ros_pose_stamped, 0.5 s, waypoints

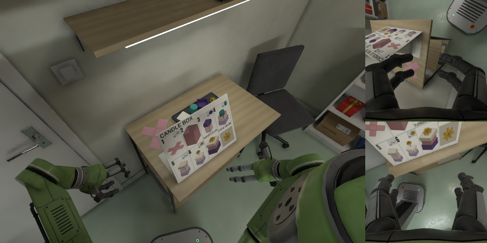R 301 -311 258, 44 16 -89, 15 -98 -10, 126, tips 18 -74 147, 18 74 147, -18 74 147, -18 -74 147. L 359 160 260, 15 -53 -83, -46 71 -53, 53, tips 18 36 140, 18 -33 135, -18 -33 135, -18 33 135. Base. Camera 103 -16 901, 58 -13 -80, -21 -98 0
right_pose: {position: {x: 0.3015, y: -0.3107, z: 0.2584}, orientation: {x: -0.969, y: -0.062, z: -0.229, w: 0.068}}
right_gripper: {position: 0.1261}
right_thumb: {thumb_x: 0.0184, thumb_y: -0.0738, thumb_z: 0.1467}
right_index: {index_x: 0.0184, index_y: 0.0736, index_z: 0.1467}
right_middle: {middle_x: -0.0184, middle_y: 0.0736, middle_z: 0.1467}
right_ring: {ring_x: -0.0184, ring_y: -0.0736, ring_z: 0.1467}
left_pose: {position: {x: 0.3591, y: 0.1597, z: 0.2604}, orientation: {x: -0.251, y: 0.924, z: -0.288, w: 0.001}}
left_gripper: {position: 0.0528}
left_thumb: {thumb_x: 0.0184, thumb_y: 0.0361, thumb_z: 0.1398}
left_index: {index_x: 0.0184, index_y: -0.0327, index_z: 0.1350}
left_middle: {middle_x: -0.0184, middle_y: -0.0327, middle_z: 0.1350}
left_ring: {ring_x: -0.0184, ring_y: 0.0327, ring_z: 0.1350}
base: {forward: 0.0000, left: 0.0000, turn_left: 0.000}

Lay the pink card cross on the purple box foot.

right_pose: {position: {x: 0.3019, y: -0.3108, z: 0.2582}, orientation: {x: -0.969, y: -0.062, z: -0.229, w: 0.068}}
left_pose: {position: {x: 0.4168, y: 0.1205, z: 0.2357}, orientation: {x: -0.153, y: 0.975, z: -0.115, w: 0.117}}
left_gripper: {position: 0.0553}
left_thumb: {thumb_x: 0.0184, thumb_y: 0.0351, thumb_z: 0.1348}
left_index: {index_x: 0.0184, index_y: -0.0356, index_z: 0.1355}
left_middle: {middle_x: -0.0184, middle_y: -0.0356, middle_z: 0.1355}
left_ring: {ring_x: -0.0184, ring_y: 0.0356, ring_z: 0.1355}
